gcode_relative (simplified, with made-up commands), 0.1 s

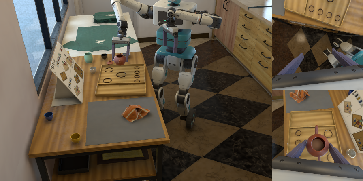R 573 -235 958, 46 10 -88, 22 -98 0, 95. L 395 91 1035, 0 0 -100, -62 -78 0, 128. Base. Camera 2206 705 1872, -76 -38 -53, -43 90 -3

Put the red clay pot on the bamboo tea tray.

T1 G91 G1 X0.2 Y0.4 Z-18.4 A-0.1 B0.1 C0.2 S86.4
